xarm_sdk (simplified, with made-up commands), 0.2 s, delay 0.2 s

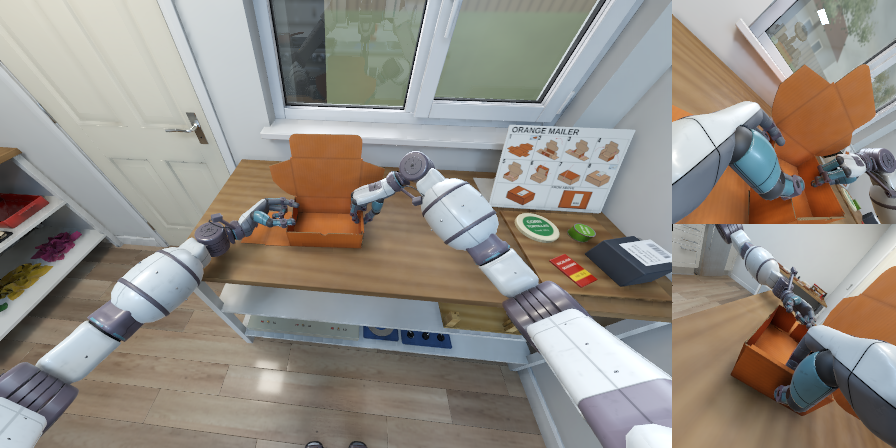R 704 -83 53, 3 15 -99, 3 99 16, 1, tips 21 41 153, 25 67 153, 9 58 77. L 700 150 83, -3 -100 -9, -100 2 1, 42, tips 29 -15 153, 24 -100 155, 8 -55 88. Base. Head 0 48. Camera 165 0 622, 67 0 -74, 0 -100 0
right.set_servo_cartesian([703.9, -83.2, 52.7, 171.1, 1.4, 177.8])
right.set_gripper_position(4)
right.move_thumb(21.4, 41.1, 153.1)
right.move_index(25.1, 66.6, 152.8)
right.move_middle(9.1, 57.5, 76.7)
left.set_servo_cartesian([699.9, 149.9, 82.9, 172.2, -84.6, -83.6])
left.set_gripper_position(297)
left.move_thumb(29.4, -15.2, 153.5)
left.move_index(24.0, -99.7, 154.7)
left.move_middle(8.5, -54.6, 88.0)
base.move(0.0, 0.0, 0.0)
head.move(0.0, 48.1)

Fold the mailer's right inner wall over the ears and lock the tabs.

right.set_servo_cartesian([703.4, -79.5, 25.0, 177.0, 0.0, 177.4])
right.set_gripper_position(0)
right.move_thumb(22.3, 53.2, 150.1)
right.move_index(25.1, 63.8, 151.9)
right.move_middle(9.2, 55.7, 79.7)
left.set_servo_cartesian([702.4, 141.4, 88.4, 167.9, -84.6, -79.3])
left.set_gripper_position(355)
left.move_thumb(22.0, -9.3, 153.5)
left.move_index(21.1, -106.6, 154.7)
left.move_middle(8.5, -54.6, 91.0)
base.move(0.0, -0.1, 0.0)
